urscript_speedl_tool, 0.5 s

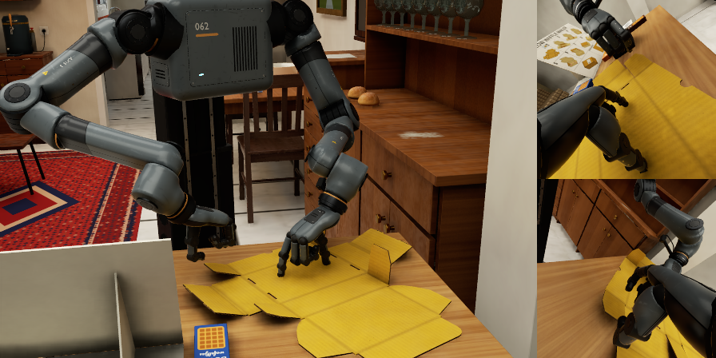R -127 532 1160, 12 99 7, 82 -14 55, 30, tips 17 15 108, 27 78 109, 6 44 75, -13 40 66. L 64 574 1176, -1 100 -1, 84 1 54, 67, tips 17 11 122, 29 -101 124, 6 -44 75, -13 -40 67. Base. Camera 589, -1 30 95, 100 3 0

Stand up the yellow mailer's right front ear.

speedl(in_tool([-0.002, -0.006, 0.023, 0.01, 0.00, 0.00]), a=5) # right
rq_move(175) # right
set_thumb([0.000, 0.000, 0.000]) # right
set_index([0.000, 0.000, 0.000]) # right
set_middle([0.000, 0.000, 0.000]) # right
set_ring([0.000, 0.000, 0.000]) # right
speedl(in_tool([0.000, 0.000, 0.000, 0.00, 0.00, 0.00]), a=5) # left
rq_move(120) # left
set_thumb([0.003, -0.008, 0.000]) # left
set_index([-0.002, 0.013, 0.004]) # left
set_middle([0.000, 0.000, 0.000]) # left
set_ring([0.000, 0.000, 0.000]) # left
set_base([0.000, 0.000, 0.000])
